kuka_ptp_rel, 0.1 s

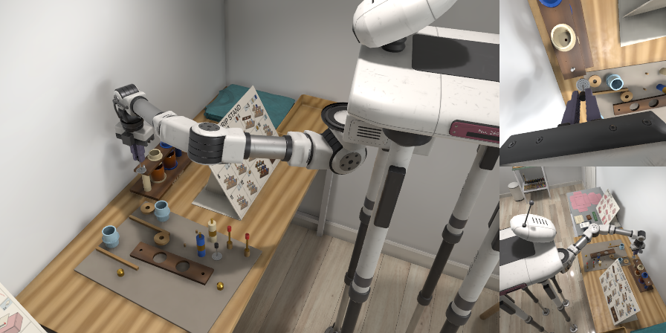R joints -32 101 101 69 75 84 63, 870 -18 198, 0 0 -100, -99 14 0, 11. Torso joints 684. Base. Camera 217 1004 1126, 20 -74 -64, -96 -28 1

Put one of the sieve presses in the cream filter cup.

PTP_REL {A1 2.22, A2 0.52, A3 -0.35, A4 -1.06, A5 -0.41, A6 0.81, A7 -1.25}
GRIP(0.5)
